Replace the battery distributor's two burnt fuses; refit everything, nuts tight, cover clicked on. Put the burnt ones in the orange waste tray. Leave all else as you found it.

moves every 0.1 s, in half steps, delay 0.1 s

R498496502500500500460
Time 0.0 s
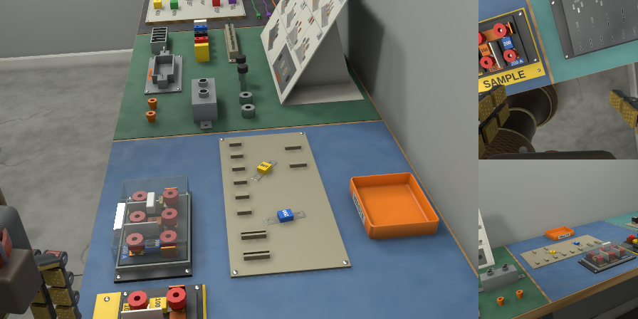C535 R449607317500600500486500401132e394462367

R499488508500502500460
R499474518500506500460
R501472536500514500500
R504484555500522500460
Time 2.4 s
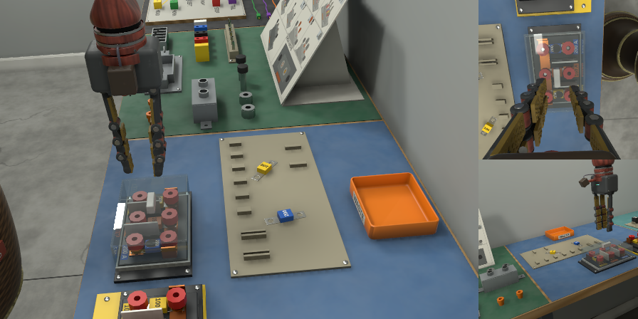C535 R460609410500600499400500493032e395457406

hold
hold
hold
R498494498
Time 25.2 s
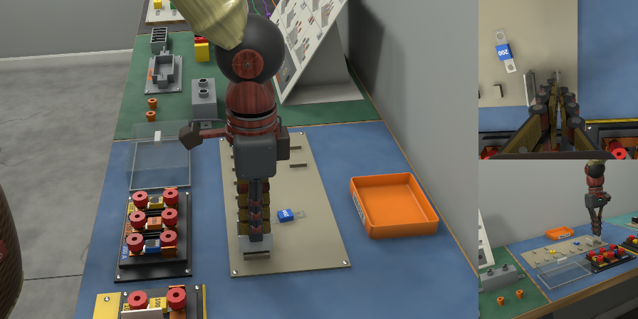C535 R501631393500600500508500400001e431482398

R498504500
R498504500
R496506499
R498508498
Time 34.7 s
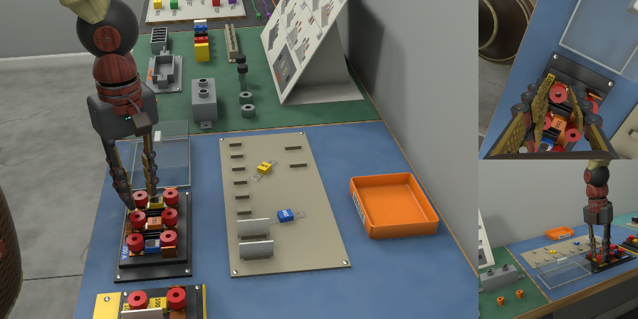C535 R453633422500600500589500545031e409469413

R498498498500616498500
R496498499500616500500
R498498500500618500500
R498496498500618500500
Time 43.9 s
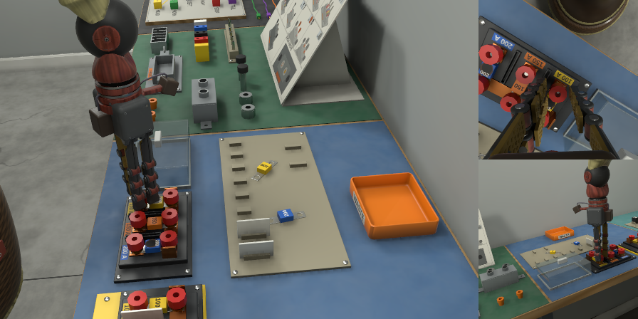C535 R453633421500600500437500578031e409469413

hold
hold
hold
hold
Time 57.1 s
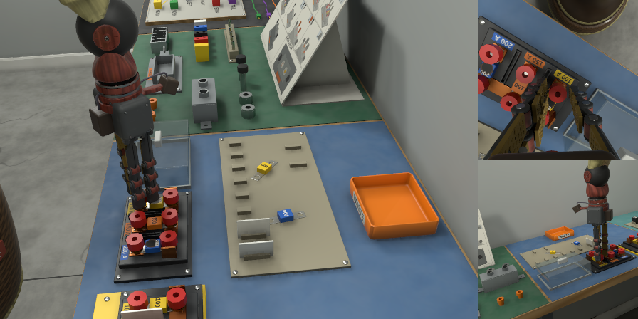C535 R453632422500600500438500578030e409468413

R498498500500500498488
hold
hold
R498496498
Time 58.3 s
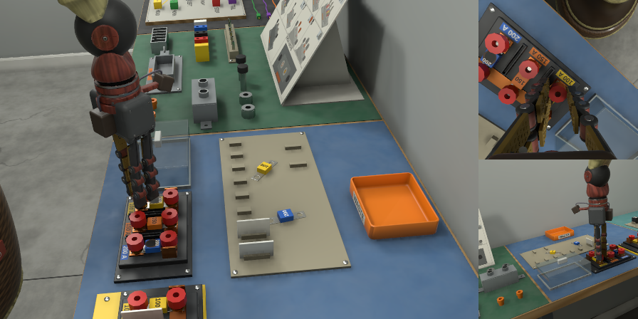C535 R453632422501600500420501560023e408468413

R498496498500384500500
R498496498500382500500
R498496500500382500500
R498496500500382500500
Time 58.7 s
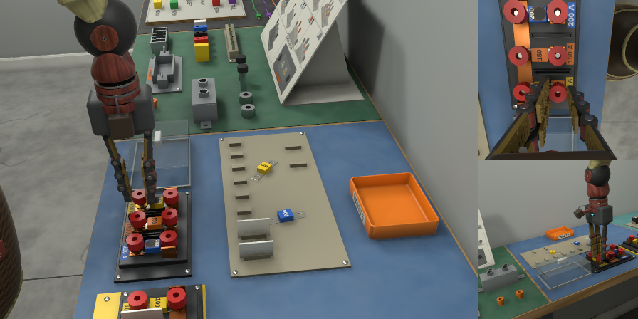C535 R453632421501600500403501477023e408468413

R500496500500382500500
R500496500500384500500
R500496500500384498500
R500496500500382498500
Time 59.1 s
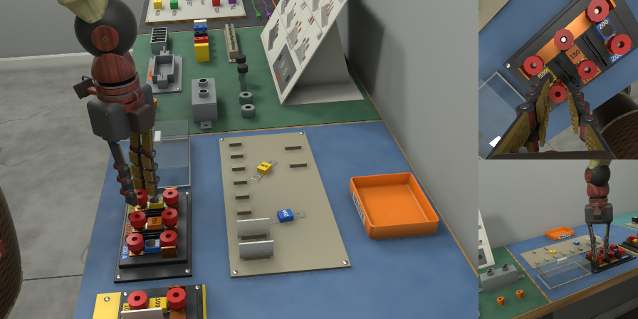C535 R453632421500600500456501410023e408468413

R500496500500382500500
R500496502500382500500
R498496502500382498500
R498496502500382498500
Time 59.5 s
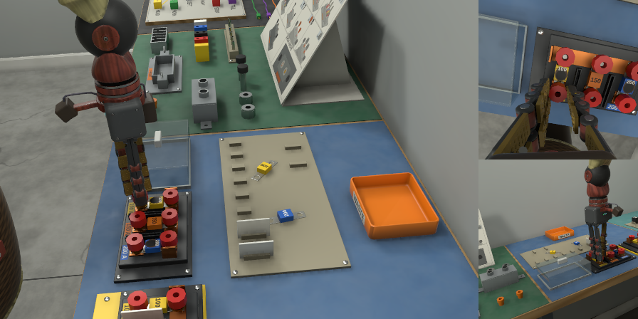C535 R453632421500600500542500409023e408468413

R498496502500384500500
R498496502500384500500
R498496502500382498500
R498496502500382498500
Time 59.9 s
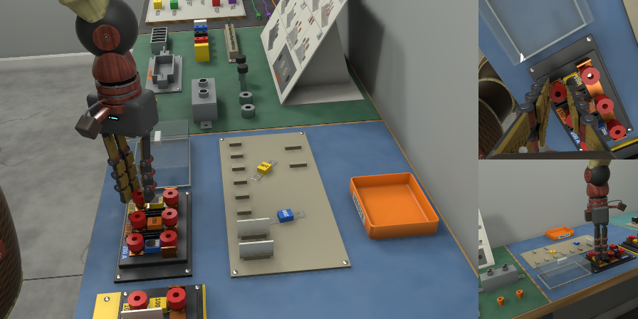C535 R453632421500600500597500474023e408469413

R498496502500382498500
R496496499500382500500
R496494499500382500500
R498494500502384500500
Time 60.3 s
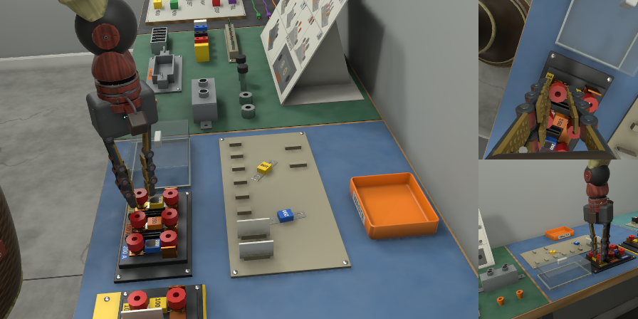C535 R453632422501600500581500559023e408468413

R496494499502392500500
R496496499500432500500
R498496500500474500500
hold
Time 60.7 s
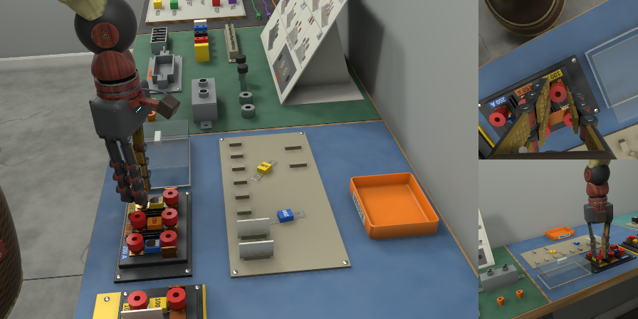C535 R453632422501600500530500595023e407468413

hold
R498478498500504498500
R500458500500512498500
R508450501500530500500
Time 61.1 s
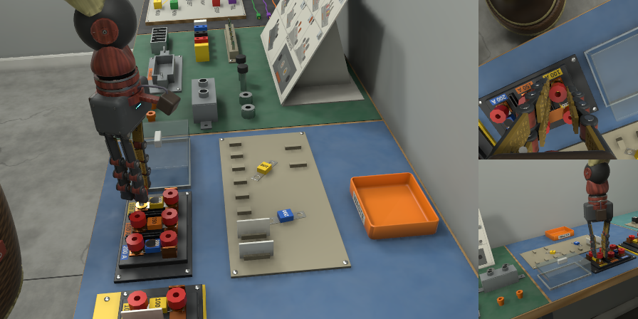C535 R453629422501600500532499595023e406467412

R514458502500550502500
R525476506502568502500
R531492509502582500500
R533500509500594500500
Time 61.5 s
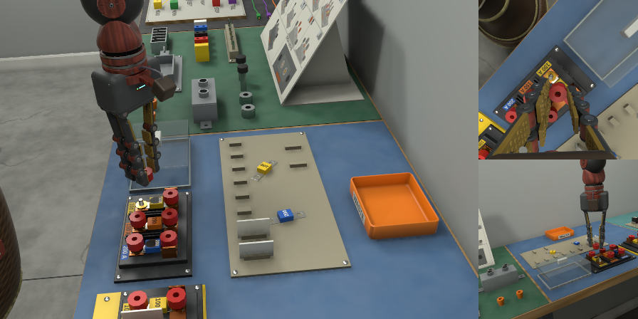C535 R458622423500600501568499573023e403464412

R535498509500600500500
R535498511500602500500
R535498511500602498500
R535500511500604498500
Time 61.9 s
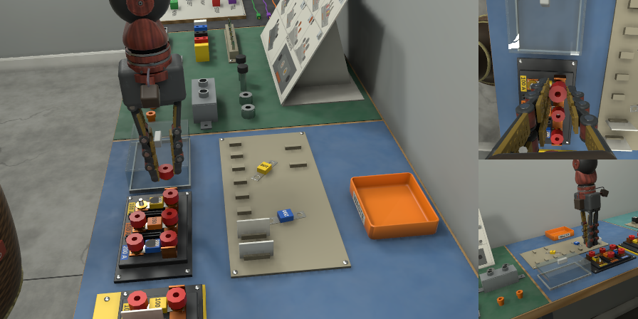C535 R466623426500600500600500507023e408466413

R535500509500604500500
R537498509500604500500
R537498509502602498500
R531502509502594498500
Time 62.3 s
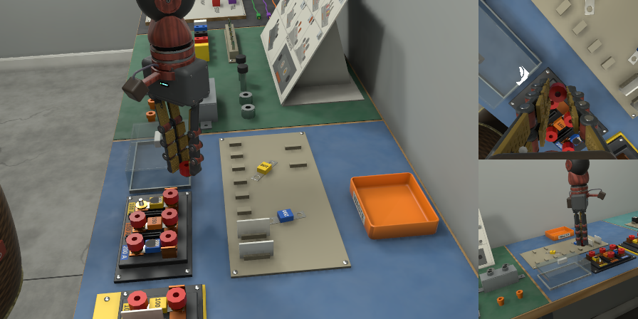C535 R475623428501600500576500435023e413469415

R527508508500584500500
R521530507500566500500
R516550504500548498500
R508558501500528498500
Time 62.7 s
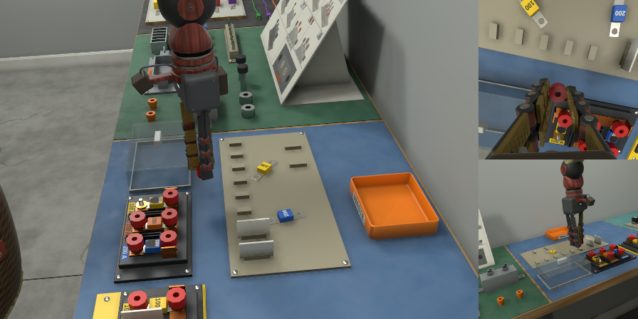C535 R481628430500600500529500404023e418473416

R500546498
R498524498502504500500
hold
R496496497500500500500
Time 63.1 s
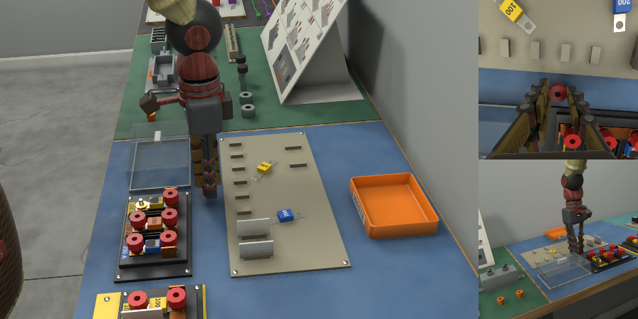C535 R482637430500600501520501402023e425479417

hold
hold
R498502500
R496508499
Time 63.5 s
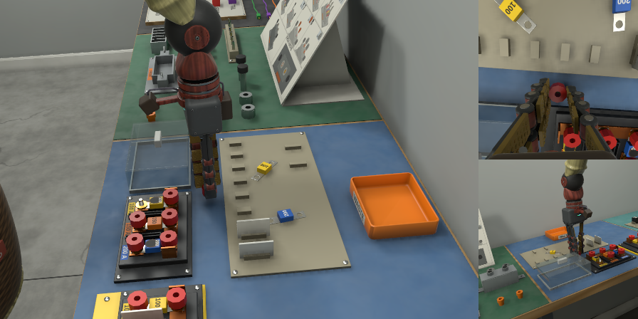C535 R481637430500600500520500402023e425479417

R496510497
R498508498500498498510
R498502498500500498508
R496498497500500500500
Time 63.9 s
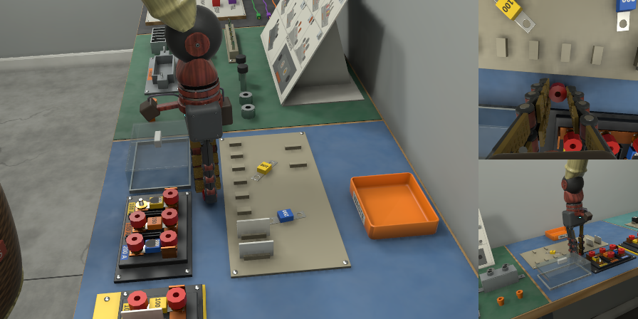C535 R481639430501600500521500402023e426481418

hold
R498498500
hold
hold
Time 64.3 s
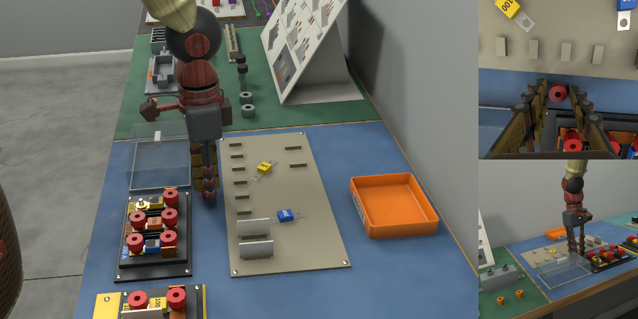C535 R481640430500600500521500402031e426481418

R498496498
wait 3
R498476500
R496454497500504500500
R492436497500516500500
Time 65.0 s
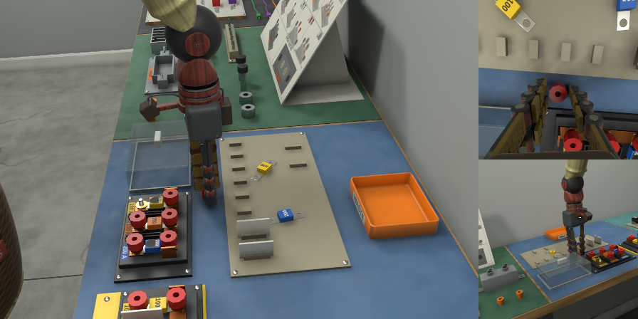C535 R481638430500600500521500402031e425480418

R489434494500532500500
R489450494500554500500
R485476492500572500500
R481492489500588500500
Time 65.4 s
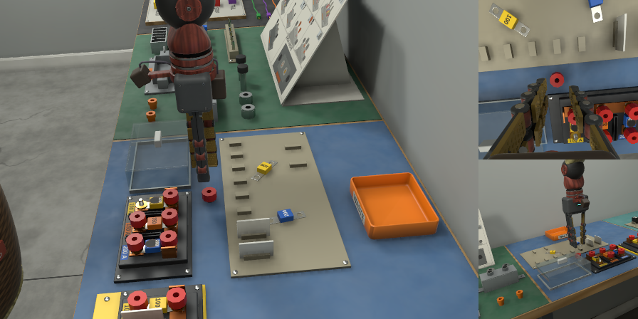C535 R480626430501600500496500400031e418472416

R477496489500598500500
R475496488502604500500
R477496489502604500500
R478498487500604500500
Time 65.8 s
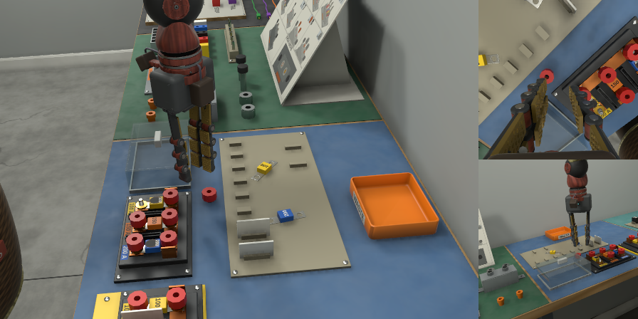C535 R476625428501600500432501427031e415470415

R477498489500606500500
R477496489500606500500
R475496488500604500500
R477498489502602500500
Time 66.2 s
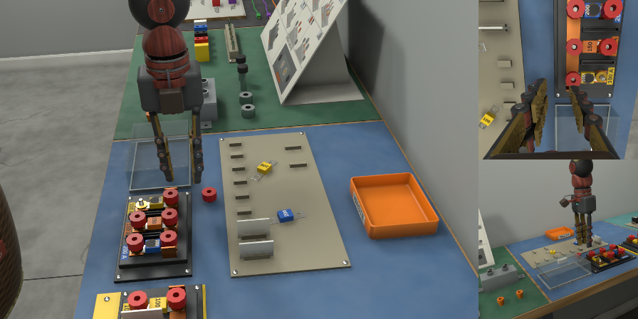C535 R471625425501600500400501497031e412469414

R479498489502598500500
R481498489500582500500
R485500492500564500500
R489512494500544500500
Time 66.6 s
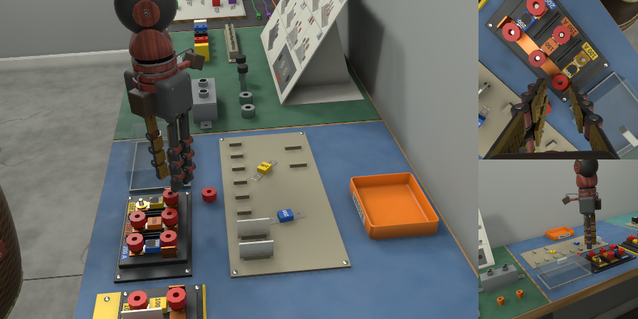C535 R467626423501600500422500563031e410468413

R492520497500526500500
R496516497
R498504498500502500500
hold
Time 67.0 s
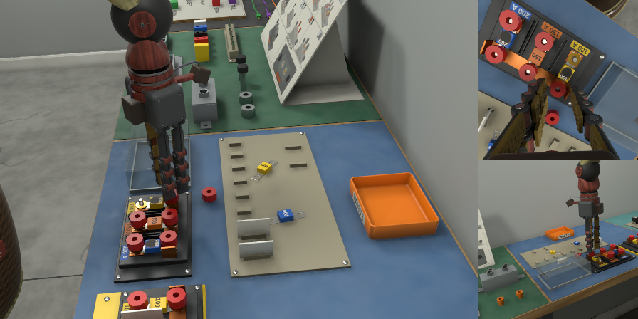C535 R466629423501600500439500579031e412470413

hold
R496496499
hold
hold
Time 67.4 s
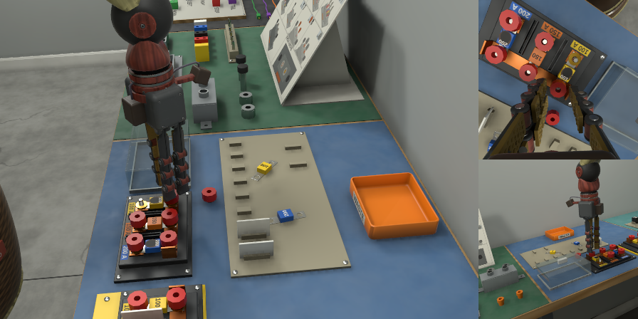C535 R466629423501600500439500579031e412470413

R498496500
hold
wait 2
R498510498
R498520498
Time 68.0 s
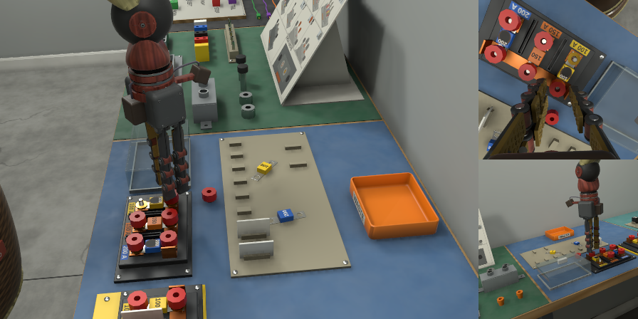C535 R466629423501600500439500579031e412470413

R498514500
hold
hold
R496496497
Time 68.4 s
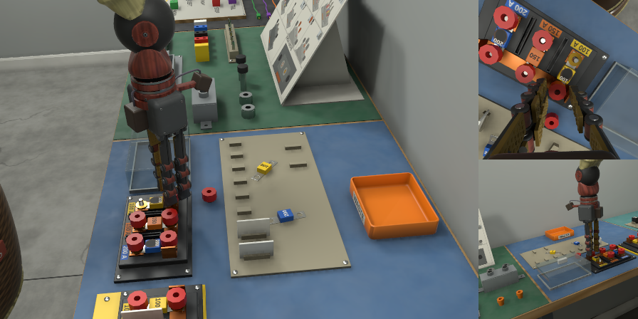C535 R466632423501600500439500579031e414471413

hold
hold
R500498498
hold
hold
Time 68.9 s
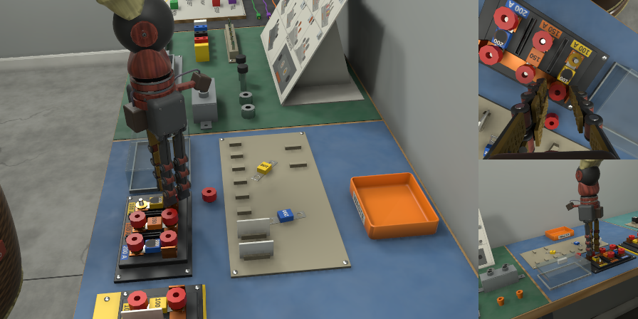C535 R466632423501600500439500579031e414472413

R498496498
hold
hold
hold
R498496498500500500486
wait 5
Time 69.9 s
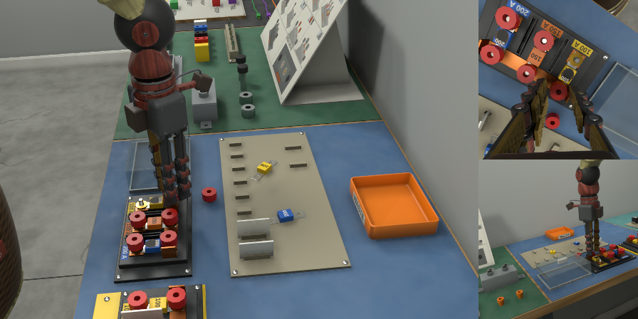C535 R466632423501600500439500579030e414472413

hold
hold
hold
R498496498500502500493
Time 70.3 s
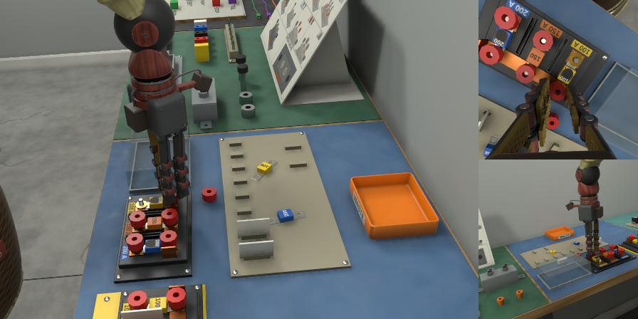C535 R466632423500600500439500579023e414472413

R498496498500494500504
R498496498500452500500
R498496498500406500500
R498496498500384500500
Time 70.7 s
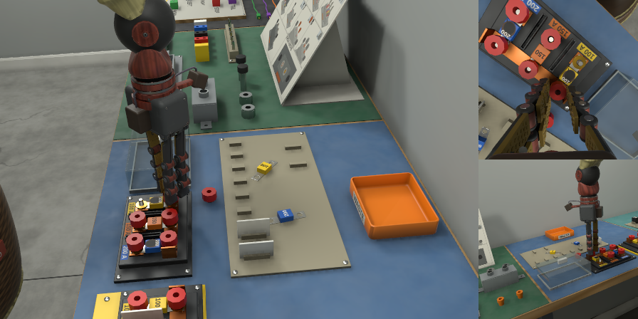C535 R466632423500600500422500562023e414472413

R498496498500382500500
R500496498500382500500
R500496498500382500500
R500496498500382500500
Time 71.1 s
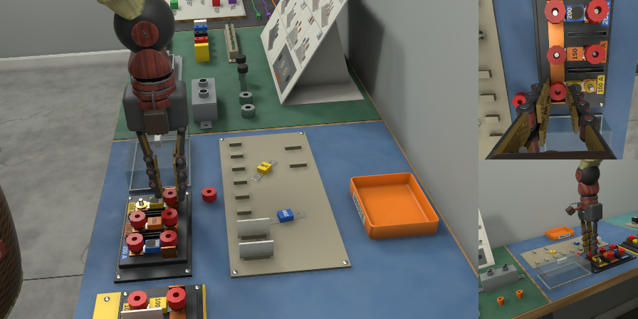C535 R466632423500600500402500480023e414472413

R500496498500380500500
R500496498500380500500
R500496498500382500500
R500496498500382500500
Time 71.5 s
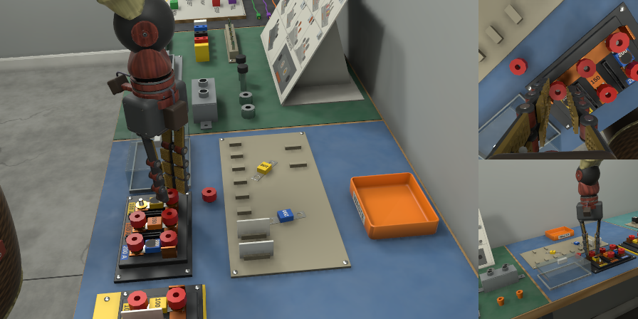C535 R466632422500600500454500411023e414472413

R500496500502382500500
R500496500502382500500
R500496500502382498500
R500496500502380498500
